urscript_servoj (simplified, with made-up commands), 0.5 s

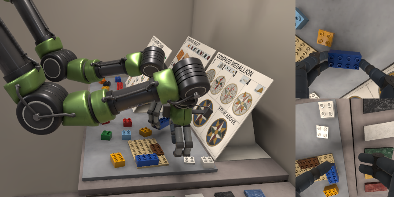R joints 9 22 88 43 -109 98, 587 -231 88, 0 0 -100, -4 -100 0, 48, tips 0 -33 129, 12 32 130, -12 32 131. L joints -28 24 80 -37 -88 -115, 602 16 65, 0 0 -100, 75 66 0, 57, tips 0 36 144, 12 -38 147, -12 -38 147. Torso joints 646. Base. Camera 376 -915 495, 17 92 -34, 99 -17 3
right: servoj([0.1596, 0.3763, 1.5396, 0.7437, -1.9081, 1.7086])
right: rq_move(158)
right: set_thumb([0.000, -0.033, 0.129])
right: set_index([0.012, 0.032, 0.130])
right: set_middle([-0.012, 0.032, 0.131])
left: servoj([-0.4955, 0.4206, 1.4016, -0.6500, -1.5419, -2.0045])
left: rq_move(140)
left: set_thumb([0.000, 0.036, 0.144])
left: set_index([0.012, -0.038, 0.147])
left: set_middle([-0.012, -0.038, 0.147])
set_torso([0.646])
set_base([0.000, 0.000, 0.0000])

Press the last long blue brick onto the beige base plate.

right: servoj([0.1589, 0.3779, 1.5358, 0.7431, -1.9064, 1.7077])
right: set_thumb([0.000, -0.032, 0.130])
right: set_index([0.012, 0.031, 0.130])
right: set_middle([-0.012, 0.032, 0.130])
left: servoj([-0.6707, 0.2327, 1.6894, -0.5167, -1.4356, -2.3654])
left: rq_move(170)
left: set_thumb([0.000, 0.002, 0.133])
left: set_index([0.012, -0.009, 0.139])
left: set_middle([-0.012, -0.008, 0.139])
